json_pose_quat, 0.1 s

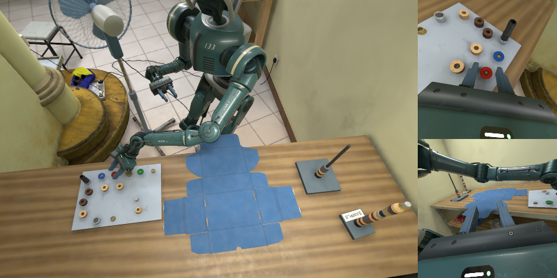R 303 -18 162, 11 99 1, 99 -11 1, 42. L 712 91 41, 76 -9 -64, -11 -99 0, 39. Base. Camera 666 676 967, -36 -40 -84, -76 65 1
{"right": {"position": [0.303, -0.018, 0.162], "rotation": [0.472, -0.523, -0.471, -0.531], "gripper": 0.042}, "left": {"position": [0.712, 0.091, 0.041], "rotation": [0.025, 0.904, -0.052, 0.423], "gripper": 0.039}, "base": [0.000, 0.000, 0.000]}

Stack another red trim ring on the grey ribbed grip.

{"left": {"position": [0.712, 0.091, 0.033], "gripper": 0.040}}
